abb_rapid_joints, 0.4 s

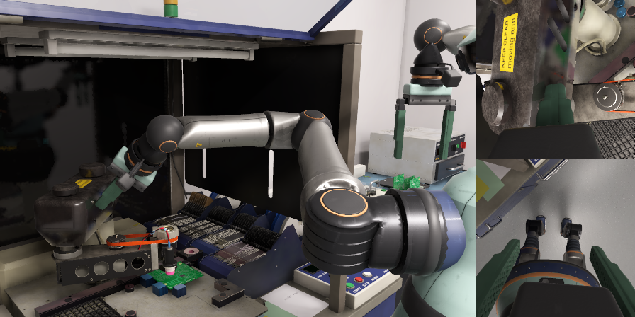R joints 142 7 -102 79 -39 97 -111, 348 7 1270, 0 0 -100, 0 -100 0, 80. L joints 108 -3 82 113 -71 -61 -118, 317 656 1164, 33 65 -68, 19 -75 -63, 0. Torso joints 390. Camera -502 361 1435, 98 2 -21, 2 -100 1
T_ROB_R: MoveAbsJ [142.3,7.3,-102.4,78.5,-38.5,97.0,-111.4], vmax, fine, tool0;
T_ROB_R: g_MoveTo 80.0;
T_ROB_L: MoveAbsJ [108.3,-2.9,82.5,113.5,-71.2,-61.4,-118.5], vmax, fine, tool0;
T_ROB_L: g_MoveTo 0.0;
Set_torso [389.9];

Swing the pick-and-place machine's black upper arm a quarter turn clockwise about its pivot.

T_ROB_R: MoveAbsJ [142.4,7.0,-102.3,78.2,-38.5,97.2,-111.4], vmax, fine, tool0;
T_ROB_L: MoveAbsJ [105.5,8.9,83.5,101.9,-65.0,-55.8,-118.8], vmax, fine, tool0;
T_ROB_L: g_MoveTo 0.5;
